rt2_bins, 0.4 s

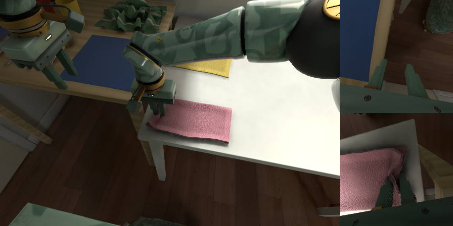R 485 103 17, 0 -10 -100, 0 100 -10, 14. L 444 314 161, -1 0 -100, -100 0 1, 36. Base. Head 12 57. Camera 214 14 448, 53 11 -84, 20 -98 0

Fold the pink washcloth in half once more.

0 128 124 129 130 128 130 245 128 128 128 128 128 128 171 128 128 128 128 128
